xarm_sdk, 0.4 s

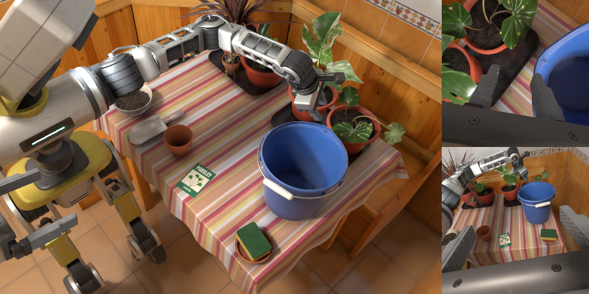R 343 -66 537, -5 96 -27, 100 6 6, 110. L 364 650 270, 21 44 -87, 44 -84 -31, 42. Camera 753 -64 1077, -46 40 -79, 65 76 1
right.set_servo_cartesian([343.4, -65.6, 537.5, 168.0, -74.0, 105.2])
right.set_gripper_position(850)
left.set_servo_cartesian([363.5, 650.1, 269.6, -160.2, -22.0, 20.2])
left.set_gripper_position(326)

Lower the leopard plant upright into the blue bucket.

left.set_servo_cartesian([373.5, 680.2, 266.6, -154.1, -12.0, 7.2])
